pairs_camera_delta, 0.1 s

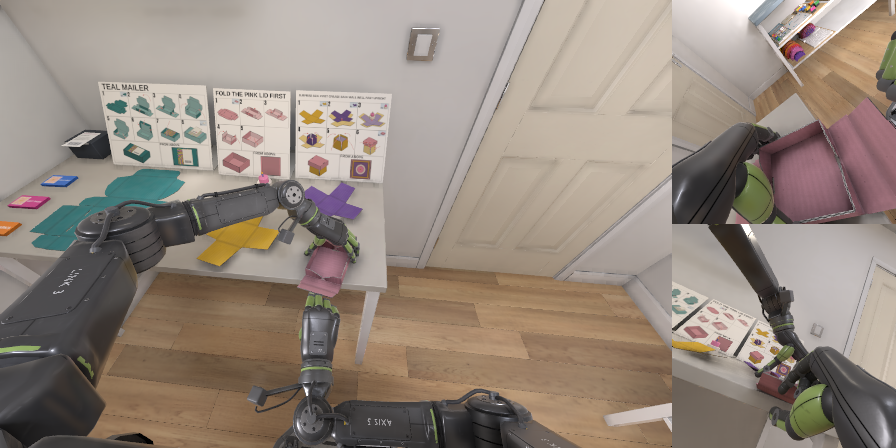R -60 187 592, -13 -22 97, 16 -97 -20, 8, tips 15 30 125, 16 63 125, 6 43 74, -10 40 66, -22 39 59. L -8 89 689, 0 70 72, -99 -7 7, 96, tips 14 25 115, 21 -104 124, 4 -103 125, -13 -100 122, -28 -100 105. Base. Head 6 46. Camera 1372, 0 -69 -72

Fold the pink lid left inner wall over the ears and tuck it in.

R: position x=+6 y=-28 z=+0 rotation rx=+1.4 ry=+0.4 rz=-0.4 grip=+1 thumb thumb_x=+0 thumb_y=+0 thumb_z=+0 index index_x=+0 index_y=+2 index_z=+0 middle middle_x=+0 middle_y=+0 middle_z=+0 ring ring_x=+0 ring_y=+0 ring_z=+0 little little_x=+0 little_y=+0 little_z=+0 | L: position x=-1 y=+2 z=+0 rotation rx=+0.0 ry=-0.2 rz=+0.1 thumb thumb_x=+2 thumb_y=-7 thumb_z=+3 index index_x=+0 index_y=+2 index_z=+0 middle middle_x=+0 middle_y=+3 middle_z=+0 ring ring_x=+1 ring_y=+2 ring_z=+0 little little_x=+0 little_y=+0 little_z=+0 | base forward=+0 left=+0 turn_left=+0.0
